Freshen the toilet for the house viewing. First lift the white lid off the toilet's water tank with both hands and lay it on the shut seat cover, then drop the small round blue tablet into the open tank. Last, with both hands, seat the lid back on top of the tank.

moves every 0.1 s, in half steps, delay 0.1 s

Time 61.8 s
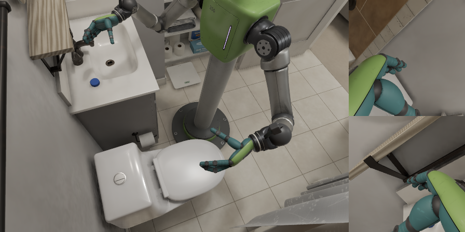C562 R424669431492530405400496507096t515488623i521606624m504606625r487607622l472604602e486720522 L533664308408519535532480593096t515512623i521394624m504394625r487393622l472396602e628712358

hold
Lt505497501i501496499m500499500
Lt529479502i504484493m500489498r499496499
Lt553446491i509470481m501475493r497484493l495495497
Lt549418470i511465473m501463484r494474487l489491494
Lt526426464i509477479m502467481r492468478l486485487
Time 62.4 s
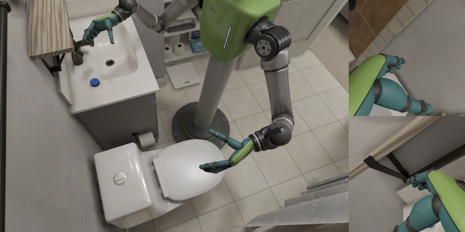C562 R424669431492530405400496507096t515488623i521606624m504606625r487607622l472604602e486720522 L533664308408519535532480593089t559478621i527373613m504375621r485382618l469393601e628712358

Lt502453474m501477482r493476479l487487486
Lt494478486i502494493m501488488r496486485l489491489
Lt494491495i501495493m500494493
Lt497496497r499498498l496496494
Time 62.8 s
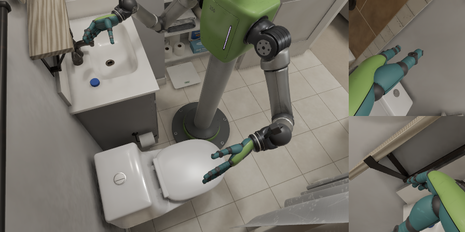C562 R424669431492530405400496507096t515488623i521606624m504606625r487607622l472604602e486720522 L533664308408519535532480593050t572417589i534358599m506345601r478354596l455380588e628712358

Rt505503501i501504499m500501500 Lt495495498
Rt529521502i504516492m500511498r499504499 Lt498498499
Rt553554491i508526485m501529491r497517493l495505497 Lt501501500
Rt549582470i510532477m501542480r494526487l489509493
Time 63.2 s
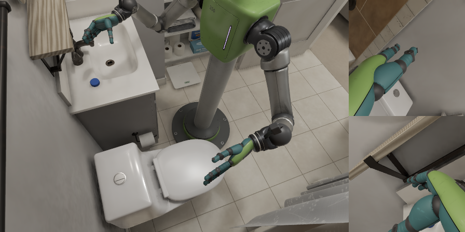C562 R424669431492530405400496507096t534499625i523613621m504613624r487609621l472605602e486720522 L533664308408519535532480593045t567410586i534357597m506343598r477352594l451376582e628712358

Rt526574464i509526476m502534479r492528482l486515486
Rt502547474m501519483r493523480l486513486
Rt494522486i503508490m501508490r496515484l489509489
Rt495509495r498508491
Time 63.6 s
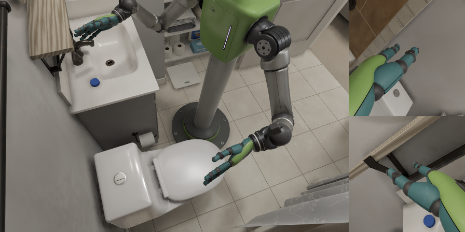C562 R424669431492530405400496507054t574578592i533641599m506652604r479640602l458617592e486720522 L533664308408519535532480593047t569412586i534357597m506343598r477352594l451376582e628712358

Rt497504497m500504495l497504494
Re492486522
Re478464555
Re469448574
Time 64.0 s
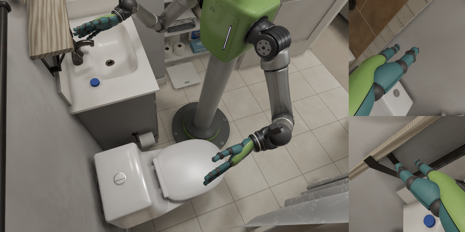C562 R424669431492530405400496507049t569587586i534645594m506657598r477648593l451623583e484716528 L533664308408519535532480593047t569412586i534357597m506343598r477352594l451376582e628712358

R500498500e468438576
R500498500e471434570
Re472432563
Re474428557
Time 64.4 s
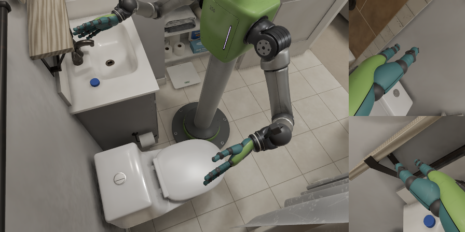C562 R424669431492530405400496507049t569587586i534645594m506657598r477648593l451623583e477702543 L533664308408519535532480593047t569412586i534357597m506343598r477352594l451376582e628712358

Re475424550
R500498500e477426544
Re478426537
Re481426531
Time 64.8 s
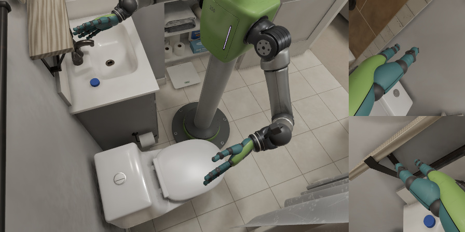C562 R424669431493530405400497507049t569587586i534645594m506657598r477648593l451623583e472686553 L533664308408519535532480593047t569412586i534357597m506343598r477352594l451376582e628712358

Re483432525
Re491458513
R499500502
hold
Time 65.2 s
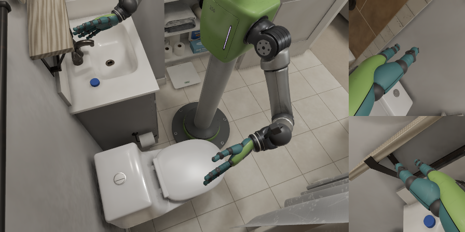C562 R424669431493530405400497507049t569587586i534645594m506657598r477648593l451623583e470677556 L533664308408519535532480593047t569412586i534357597m506343598r477352594l451376582e628712358

hold
hold
R502506483504504498500i499496505m500495506r501495506l500497504 L493516496500500497500i500502502m500505506r501505506l501504505
R502512462507508495500i498491510m500488512r501489512l502492508 L484532491501500496500i499508508m500511512r501510511l502509510
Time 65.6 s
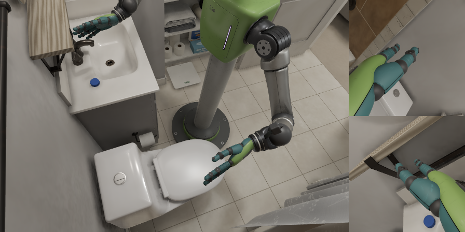C562 R424670430492531405400497508048t569587586i534644596m506656599r477647595l451622584e469678554 L533665308409519535532480593046t569412586i534358598m506344600r477354596l451377583e628712358

R504518437511510491500i499491509m500489512r501489511l502492508 L473552485501502493500i499507507m500511511r501510510
R508526422515512486500i499493506m500487511r501488511l502492507e457558385 L468568482501502490500i499506505m500513511r501507506l503510509
R509532407517514483500i500495503m500480514r502482513l503489509e457550364 L462582477501502490500i499505503m500518513r501505503l504513510
R509534402519516482500i499495503m500480513r503481512l504485510e465542352 L459588474501502487500i499505503m500520513r501505503l504515510
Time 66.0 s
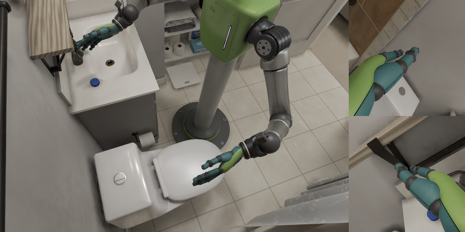C562 R425675414487542410402505517031t569587586i532630610m506637616r479630611l454611595e461691530 L526680304411525537532477592031t569412586i532371611m506362616r479369612l455391596e626714359

R512538396519516482500i499494503m500489507r501491506l502492505e476532349 L456590475501502487500i499506503m500513507r501506503l502508505
R512540399517516483500i499494503m500494503r501494503l501493503e488520356 L456588477501502487500i499507502m500507503r501507503l501505502
R513544400517516483500i499493502e498510363 L456590477499500486500i499508502r501508503
R513548403519516482500i502511491m500499500r500500499l500499501e507504371 L454592476499500486500t499500500i501493494m500503502r499492493l500501500
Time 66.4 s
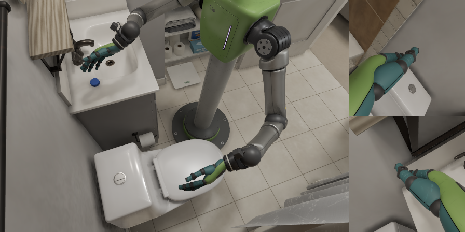C562 R428685392483555418406515530020t569587586i531620618m506624624r481617619l457599602e458696499 L516700299414534539531473591019t569412586i530382617m506376624r481380618l457401602e620715358

R515550407517516480500t498502500i501507494m500496502r500497501l501497502e515500380 L454588476501502487500t497498499i500503501m500507503r500501499l501503502
R514554408514514481500t496503499i500498500m500493503r501494502l502495502e522496389 L454588476501502487500t500500501i499504502m500499500r500504502l500501500
R514560411511514481500t494504498e529496397 L454590476501500487500t501501500m500497499
R516564415510516479500t501499500i499491505m500503498r500502499l500502499e535496403 L454590476499500486500
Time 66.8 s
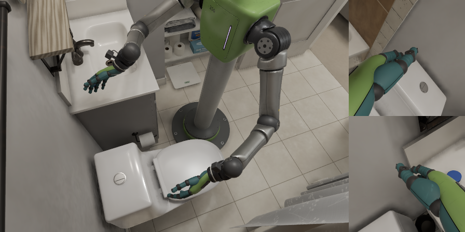C562 R431697372484567427413524542014t565590585i531621615m506618627r482612620l458595604e462695474 L506720294418541541530470590017t568412587i530384617m506377625r481382618l457402602e610716357

R518568422507516480500e540494412 L454588476499500486500l500499500
R519574426507514480500m500505498e543496421 L453588478499500486500r500501500
R520580432504514480500t502499501e543496429 L452590476499500486500
R521586439500514479500 L454588476499500486500
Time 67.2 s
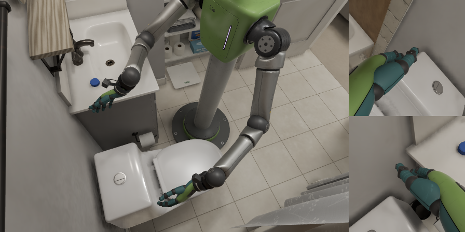C562 R435711357487572432421534552017t568588586i530617617m506624624r481616618l458598603e469694459 L497737289423548542528467590018t569413586i530384617m506376624r481384619l457401602e601716355

R524592449496512478500e535500457 L457582479501500487500
R524596460493512478500e519492472 L459574480499500489500
R521598473490512481500e505494488 L468556485499500492500
R523600483486510482500e502502501 L479538490498500493500
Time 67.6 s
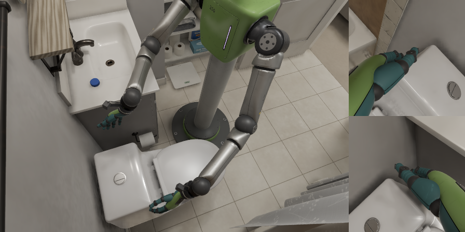C562 R440731346492572431433547557017t569588587i530616617m506624624r481616618l458599603e476693449 L488755285428554543526464590018t569413586i530384617m506376624r481384619l457401602e585712353

R522596496483508483500e501518514 L491518495
R520588504482508484500e507532522
R516570509485506490500 L500502500
R512548508490502494500
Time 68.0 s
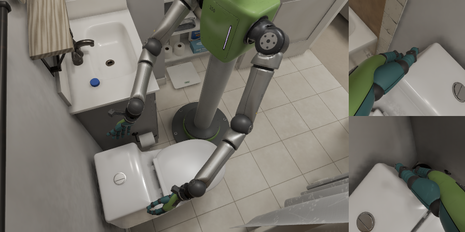C562 R445751345495564423443562555017t569588587i530616617m506624624r481616618l458599603e478697450 L486758284429556542526465590018t569413586i530384617m506376624r481384619l457401602e580710352

R506526505
R502510504498500499500
hold
hold
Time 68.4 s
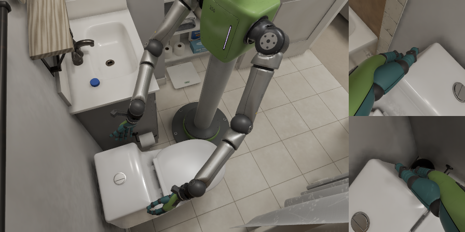C562 R446756346496561421445565553017t569588587i530616617m506624624r481616618l458599603e479701453 L486758284429556542525465590018t569413586i530384617m506376624r481384619l457401602e580710352

R501508496 L489508501498496499500
R501518490 L475518502497494497500
R502528486e510488477 L460528503494492498500
R502532483e509480471 L455532503491490498500
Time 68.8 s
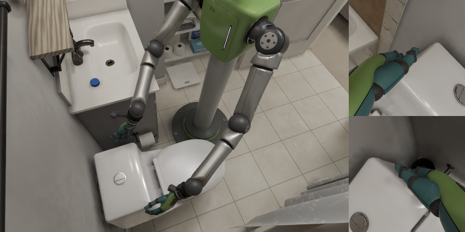C562 R447759344496561421445565553017t569588587i530616617m506624624r481616618l458599603e481700451 L483761284428558539522466591018t569413586i530384617m506376624r481384619l457401602e577709352

R503528479e513478467 L461530511491492498500
R507520477e519476463 L473520516
R510508477498500499500e516480469 L483514520
R511498478e513484476 L487506524501500498500
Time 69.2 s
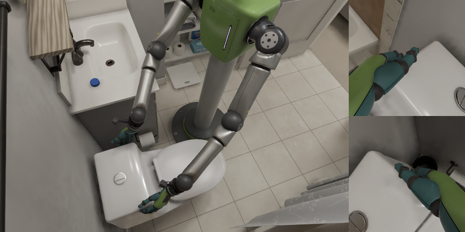C562 R447764340496561421445564553018t569588587i530617617m506625624r481618618l458599602e484696444 L475767286427560533518470594018t569413586i530384617m506375624r480382618l457401602e569708355

R515492473494498498500l500499501e510488482 L488506526m500502501
R518490470490498496500i499497501m500496502r500496503l500497501e509490487 L486508525507504501500m500505502r501506503
R521490467m500494503r500493504l500495502e508492488 L485510527m501508503r502509504
R525488466487496497500i500493503m500492504r500491505l500493503e509492487 L484510531509504502500m501510505r502511505
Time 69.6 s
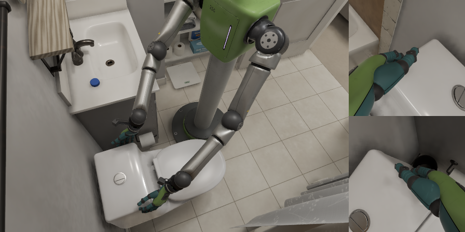C562 R448764339496562421446565554023t569588587i530621615m505630621r480623615l457605600e485693441 L474767288428561532516470594022t569413586i530383617m505369620r480376614l457399601e570710356

R526488464i500492504m500490505r501488506l501491504e506494490 L482512532509506502500i500501500m501512506r502514506l500503501
R526488464486496495500i500490505m501488506r501486507l501489505e508494488 L484512531m501515507r502516508l500505502
Ri500489505m501486506r501484507l501487506 Li500502501m501517508r503519509l500507503
Ri500487505m501484507r501483507l501486506 Li500502501m502519509r503521510
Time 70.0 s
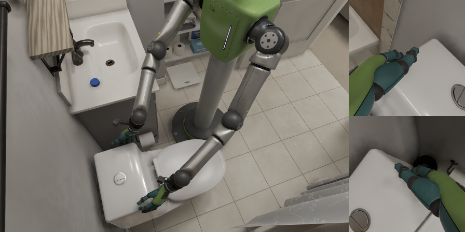C562 R448764338496562422445564554023t569588587i530622614m505631621r480624615l456605599e484691440 L474767288428562531516471594023t569413586i531383616m504367619r479374613l456398600e570710357

Ri500486506m501483507r501481508l501485507 L484510531513506503500m502521509r504523510l501508503
Ri500486506m501483507r502481508l502485506 Li499502501m502523510r504525511l501508504
Ri500486506m501483507r502481508l502485506 Lm502525510r504527511
Rm501483507r502481507l502485506 Lm502526511r504529511l501508504
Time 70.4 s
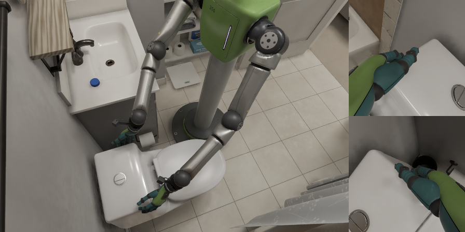C562 R448764339496562422445564554020t569588587i530619616m505627622r480621616l456602601e484691440 L474767288428562531516471594021t569413586i531384617m505368620r479375614l456399601e570710357

Ri500487505m501483507r502480507l502485505 Lm502528511r505530511l501508503
R530486460i500487505m501483507l503485505 L481510537i499500500m502529511r505532511l502508503
R530488460484498494500m501483506r502480507 L480508538m502530511r505533511
R531486458l503486505 Li499499500m502531510r505534511l502508503
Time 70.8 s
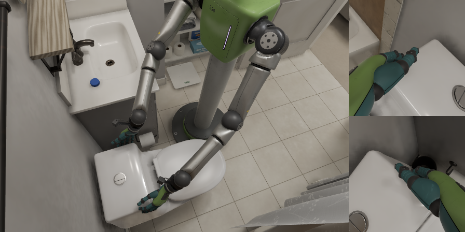C562 R447764339496563422445563555018t569588587i530616617m505625624r480618618l457599602e484691440 L474767287428562531516472595020t569413586i530386618m505370621r480377615l457401602e570710356

Ri500488504r502481507 L477506538m502532510r505535511
R533482457m501484506 L477504538512508505500i499498500m502533510r505536511
R531482455481494494500r502481506 L477502538m502533510r505537510
R528476456481494491500 L474496536514506502500m503534510
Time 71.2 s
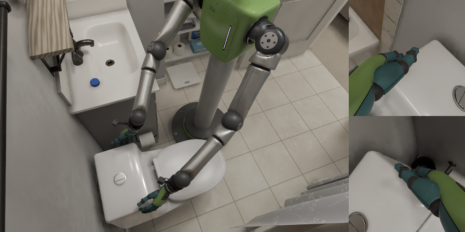C562 R447765339495564423446563555017t569588587i530615617m506624624r481617618l457599602e484691440 L474767287428562530516472595020t569413586i530384618m505371622r480378616l457402603e570710356

R525470456482496490500i500489504r502480506 L473488534514506499500m503535510r506537510l502506502
R524466454484496488500l503486504 L470482535515508498500i501501500m503535510l502505502
R525460456485496487500 L471478533514508496500m503536510r507537509l501501500
R525462456486496485500 L470480535513506498500m503536510l501500500
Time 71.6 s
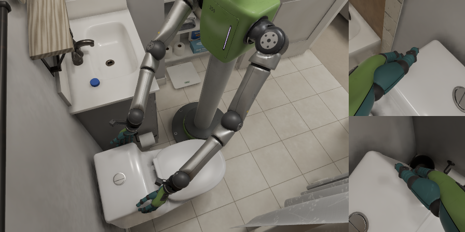C562 R446762339499564424449565556017t569588587i530615617m506624624r480617618l457599602e483690439 L474764286431565532514468594019t569413586i530384618m504373623r479380617l458406604e569708355

R525466456485496487500i500490504 L470484535511508499500l500498499
R531470458r503480507 L476488537513508501500m504536509
R536472459484498491500r503479507 L480492538l500497499
R543476463 L489498540r507535509l500497499
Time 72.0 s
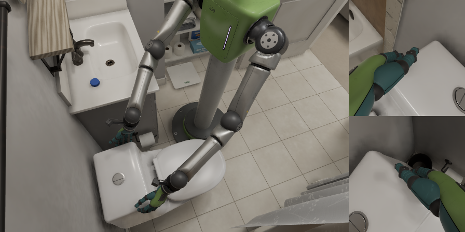C562 R446761339502565424451567556017t569588587i531615617m506624624r481617618l457599602e483688439 L473762286433566533513466593018t569413586i530384618m505374623r480381617l458404603e569707354

R550476467484498494500i499490504m500483506 L496498544l499497499
R556478469486498495500 L502498547m503537508
R559478469i498490504 L506498548
R563478470487498494500r502478506 L509500548
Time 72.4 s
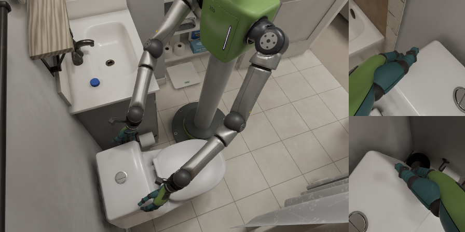C562 R450761341501566425451566557017t569588587i531616617m506624624r481617618l458599602e481691443 L477762288433566533513466593018t569413586i530384618m506374623r481381617l457401602e573710355

R565478472488498495500 L513500549r506535508
R565478472488498495500i499491504l502487505 L515498550
R566480473488496495500r502478506 L515500550
R565480474488496495500m500483505 L513500549
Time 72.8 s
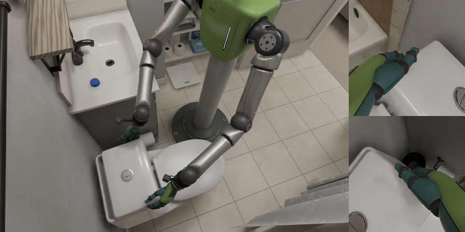C562 R457761344501568426450564558017t569588587i530616618m506624624r481617618l457599603e479693446 L485762290433566533513467593018t569413586i530384618m506375623r481382618l457401602e582715357

R563480473488498495500 L513500549
R562480472490498494500i499490503 L512498547m502535508
R559480472490498494500r502479507l503487504 L510500546510508506500
R555480471488498495500 L504500544
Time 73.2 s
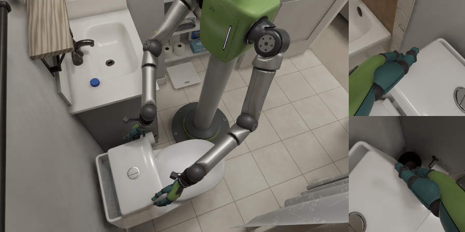C562 R465761346501570429448561560017t569588587i530616617m505623624r481616618l457599603e479696448 L492763293433566533513467593018t569413586i530384618m506375624r481382618l457401602e592718359

R549480471488498495500m500484505 L500500543
R543480469488498495500 L496500541
R537480466488498495500l503488503 L490500539r505534508
R535482467487498497500m501485505 L487504536510508506500
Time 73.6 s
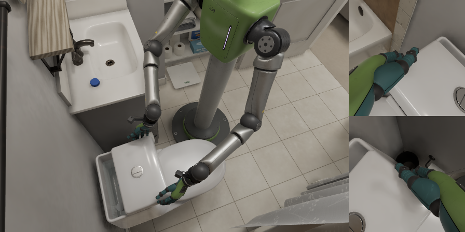C562 R468762347500571430448560561017t569588587i530616617m505623624r481616619l457598603e480697449 L496763294432566533513466593018t569413586i530384618m506375624r481382618l457401602e595719360

R532486467486498498500 L485506535509508508500m502535508
R530486465486498498500 L484508536509508508500
R530484465486498498500r503480506 L482508535509508508500
R529486467m501486506 L482508535
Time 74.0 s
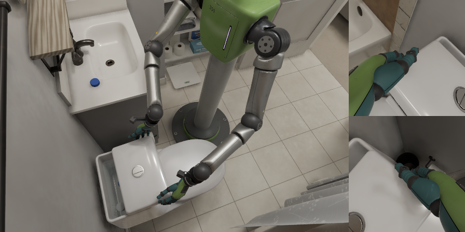C562 R469762348499571430446559561017t569588587i530616617m505623624r481616619l457598602e480697449 L496763295431565533514467593018t569413586i530384618m506376624r481382618l457401602e596720361

L483510538m502534508
R526488467l502489504 L481512540513506503500
R528488468487500494500r502480505 L481512540m501534508
Ri499490504m500486505l502490504
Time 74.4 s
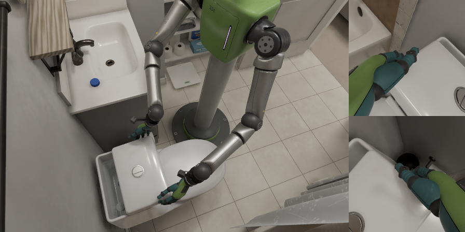C562 R469763348498571430446558561017t569588587i530616617m506623625r481616619l458598603e480698449 L497764295431564532514468594018t569413586i530384618m507376624r482383618l457401602e596720361

Ri499490504m500487504r502481505
Lm500533508
Rr501482505l501490503
Rm500488504 L483512538m499533508r503533508
R524490473487498494500 L485510532511508502500
R520490477491498495500r501483505l501491503 L488508526509506502500
R513492485493500496500i498491504m499489504 L491506519509504502500r503533507
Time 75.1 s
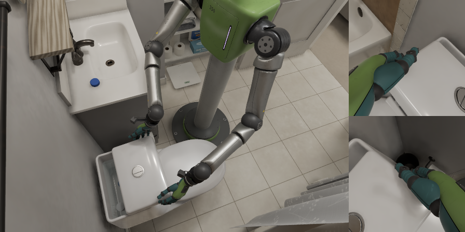C562 R469763348498571430446558561016t569588587i531615617m506622625r481615619l458597603e480698449 L497764294431565532514469594017t569413586i530384618m506377624r482383618l457401602e596720361

R509494492497500497500m499490503r501485505 L497504513507502501500
R505496497498500499500m500492503l500494502 L498502509504502501500m500527506r503528505
R501498498498500499500i499495502m500494502r501489504 L497500503503502503500m500521504r504521504
R494500500498502499500i499497501m500497501r501491503l501497501 L494498498506500502500m500516503r503516503
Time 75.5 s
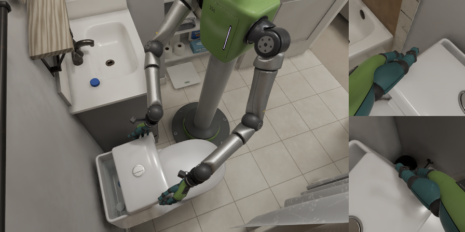C562 R468763350497574432445555563011t569588587i530611620m505617627r481610621l457594604e480698449 L498764292431566530513471595011t569413586i530384618m506390629r481397623l457401602e597720361

R486500501i499499500m500499500r501494502l501499501 L491498492509500502500m500511502r503512502
R470504495492502501500i500502499m500502499r502497501l501502500 L481500489513500503500m500508502r503509501
R453508490487504502500i501505498m500507498r502499500l500504499 L471502485514498505500m500504501r503505501
R444512488486504501500i501506497m500508497r501501500l499506498 L465504482517498505500m500499500r502501500
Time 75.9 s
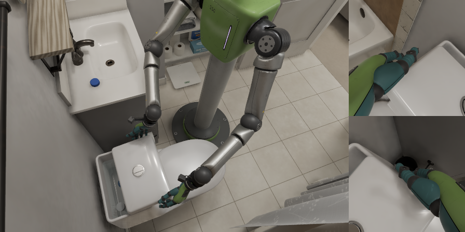C562 R463764349496572430446557562010t569588587i529610620m505616627r481607622l458593605e480698449 L496764289430563533512466593007t569413586i530384618m505398631r483405624l457401602e591717358

R440514487483502501500i501505498r500503499l499505498e494494500 L462506480519496506500m500495499r501497500
R437514487483502501500r500505498 L462506477519496506500m500491498r500494499
R437514487485504502500r500506498l500501499 L463504476519496506500m500483495r499492498
R445512487485502502500r499506497 L467504477517494505500m500484494r498485495
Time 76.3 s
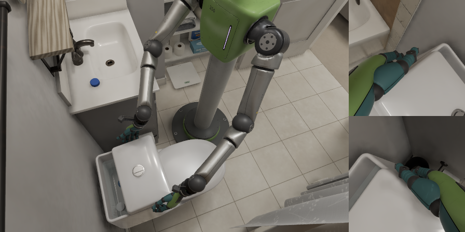C562 R451767346495564424447563557017t569588587i530616617m505623624r482610621l457599603e479697449 L489765285427557538511455589009t569413586i530384618m505393630r484401624l457401602e581713354

R454510486484500500500r499504498 L472504483513496503500m500489495r497486495
R473504485487500499500 L479502500509498502500r498490496
R495496485489498498500r500501500 L487500512m500498499
R510492482490496496500r500501500 L490500521503500500500
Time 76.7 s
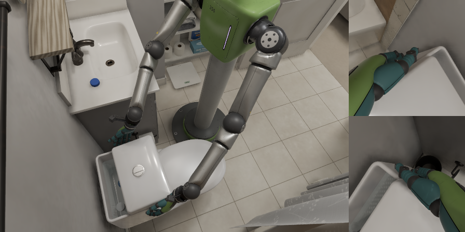C562 R441768342494555416447569549017t569588587i530616617m505624624r481616619l457599602e482696446 L482765283424550542511446584017t569413586i530384618m505377624r481385619l457401602e570705351

R512494484493498496500e500494494 L489500522
R517492478493500496500e502490489 L489502519504500501500
R521490473491500495500r500497502e505492488 L487504521506500502500r500503502
R524490470491498495500r500494503l500496502 L484504521507502504500
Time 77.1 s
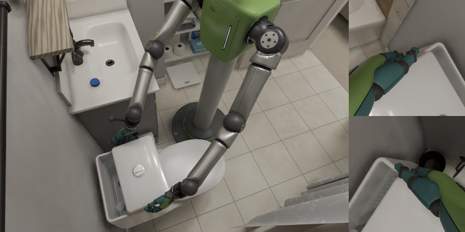C562 R442767340496552415448572546019t569588587i530618616m506627623r481621616l457602601e481695445 L481765286424549542510445583017t569413586i530384618m505376624r480379616l457401602e571707353

R527488466488498495500i499496502m500495503r499492504 L483504522r501508505
R529488467i499494502m499493504r499489505l500492504 L482506524507502504500m500502501r501510506
R529488467487498494500i499492503m499491505r499487506l500490505 L482508524509504505500r502512507l501504502
Ri499491504m499489505r499485506l500488505 Lm501504502r502515507
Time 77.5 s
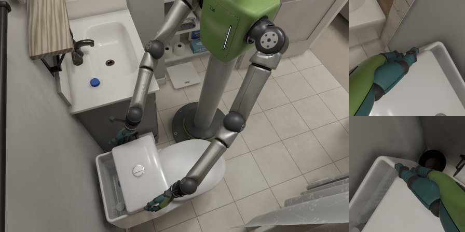C562 R443766340496552414448572546023t569588587i531621615m506630621r482625615l457606599e482694445 L480765287424550541509445583019t569413586i530384618m505374623r480376614l456398600e571708353

Ri499490505m499487506r499483507l500487506 Lr502516508l502506503
R529488464i498490505m499487506r499482507l500486506 Li499500499m500505503r502518508l502506503
Ri498489505m499486506r498482507l500486506 L485506524510504506500m500505503r502519508l502506503
Rm499486506r498481508l500485505 Lr502520508l501507503
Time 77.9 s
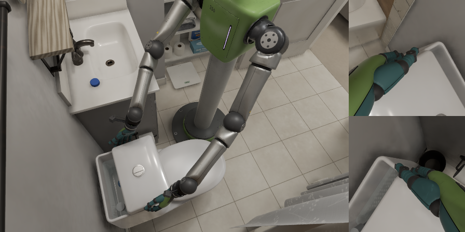C562 R443767340496552415448572546021t569588587i531620615m506628622r482622615l457603600e482694445 L480765287424550541508445583019t569413586i530384617m506374623r480376615l457399601e571708353

R530486463i498489505m499485506r499480508l500485505 Lm500505503r502522509l501507504
Ri498489505r499480508l500485505 L480506525i501500501m500506502r502523509
R536486459m499486506r499480507l500485505 L475506534513504506500r503524509
R538486456484500491500i499490504m499486506r499480507 L472504542515504508500r503524509l501507503
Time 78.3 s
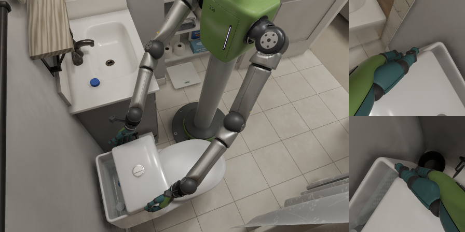C562 R442767340496553415447571547018t569588587i530617617m505626623r481620617l457600601e482694445 L480765287424550541508446583018t569413586i530384617m506375624r480378616l457400602e572708353

R540484455i499490504r500479507 L472504542r503526509
R539484452482498490500m499486505r500479508l501485505 L471504539r503528510l502510504
R539482452i498489504m499485505 L470502537m499508504r503530510
R539480452r500478508 L468500536516504509500r503532511l502510504
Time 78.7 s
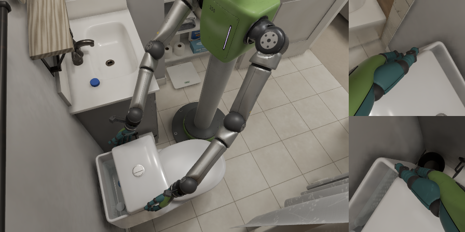C562 R442767340495554416447570548018t569588587i530617617m505625624r481619617l457600602e482694444 L480765287424551541509446584019t569413586i530384617m506374623r481376615l457398601e572708354

R541478451479498490500l501485505 L468498536r503533511l502510504
R539476449r500477507l501485505 L468498536515504510500m500509504r504535511l502511504
Rl501484505 L470496535r504536511l503511505
R539474449r500476507 L468494533515504510500m501509504r505538511
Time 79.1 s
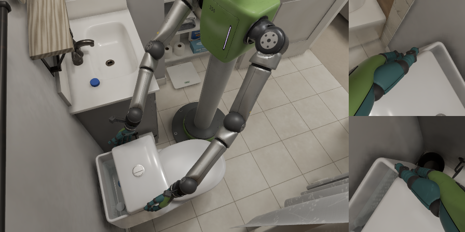C562 R442767340495554416447570548017t569588587i530616617m505624624r480619618l456600602e482694444 L480765287424550541509446583019t569413586i531384618m505374623r479377615l456401601e572708353

R539470449478496492500 L468490533m501510504r505539511
R538464451m500485506 L468484533l504510505
R538458451m501485506r501475508l503484505 L468478533512504511500r506539510
R538450451479498490500r502475508 L468470533m502509504l505511505
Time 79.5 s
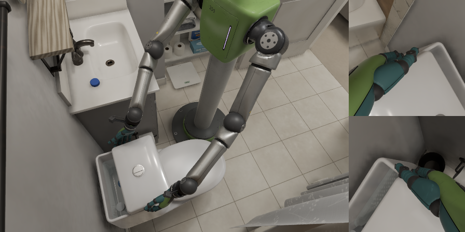C562 R442767340496553415447570547017t569588587i529616617m504625624r479618617l455599602e481694445 L480765287424550541509445583018t569413586i531384618m504375624r478377615l455400602e572708353

R538446451l504483506 L468464533r507539510l506512505
R537444452i500489504m502484506r503474508 L467460532m502510504
R537448452r504473508l505483506 L468466533r507538510l507513505
R539456449 L472478529r506530507l506512504
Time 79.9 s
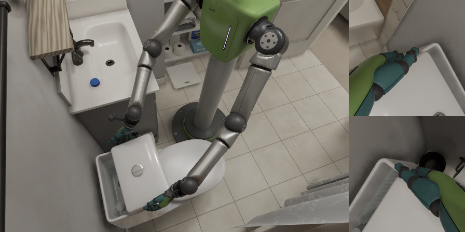C562 R442764341495552415447571546018t569588587i530617617m505625624r479614620l456600602e478694448 L480761287423548542510445583018t569413586i531384618m506376624r480385619l456401602e573709353

Rr503483504 L471482530
Rm500485505r502485504 Lr505530507
R537472458i496490503r502487504 L465486533m500511504r505529507l505510504
Rr502489504
